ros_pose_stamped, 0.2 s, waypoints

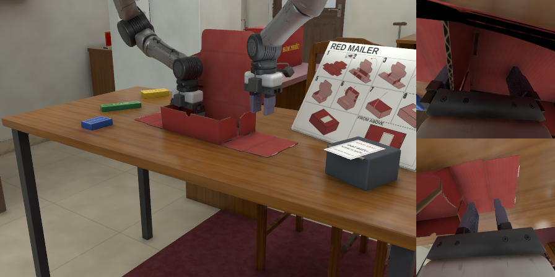R 307 -256 901, 0 0 -100, 25 -97 0, 33. L 220 23 818, -2 5 -100, 26 -97 -5, 93. Base. Camera -450 -1162 1208, 51 80 -32, 84 -54 -1
right_pose: {position: {x: 0.3072, y: -0.2557, z: 0.9013}, orientation: {x: 0.992, y: 0.128, z: -0.001, w: 0.001}}
right_gripper: {position: 0.0331}
left_pose: {position: {x: 0.2205, y: 0.0228, z: 0.8175}, orientation: {x: -0.991, y: -0.129, z: 0.005, w: 0.027}}
left_gripper: {position: 0.0933}
base: {forward: 0.0000, left: 0.0000, turn_left: 0.000}

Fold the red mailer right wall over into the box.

right_pose: {position: {x: 0.3124, y: -0.3030, z: 0.8894}, orientation: {x: 0.992, y: 0.128, z: 0.001, w: 0.002}}
right_gripper: {position: 0.0241}
left_pose: {position: {x: 0.2193, y: 0.0241, z: 0.8066}, orientation: {x: -0.991, y: -0.131, z: -0.001, w: 0.028}}
left_gripper: {position: 0.0937}
